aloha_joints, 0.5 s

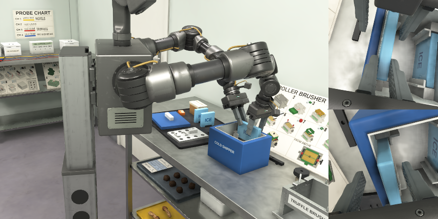R joints 103 0 -116 68 -61 29 52, 590 -8 134, -8 20 -98, -93 -36 0, 56. L joints 102 27 -112 106 -37 0 -80, 559 49 150, 21 -54 -82, -93 -36 0, 17. Torso joints 760. Base. Camera -44 -1225 666, 19 93 -32, 98 -19 3
[1.773, 0.479, -1.953, 1.847, -0.639, -0.007, -1.393, 0.15, 1.800, 0.006, -2.018, 1.190, -1.059, 0.514, 0.901, 0.51, 0.760, 0.000, 0.000, 0.000]

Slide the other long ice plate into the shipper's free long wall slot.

[1.772, 0.485, -1.952, 1.858, -0.633, -0.019, -1.394, 0.00, 1.801, 0.007, -2.016, 1.194, -1.060, 0.512, 0.904, 0.30, 0.760, 0.000, 0.000, 0.000]
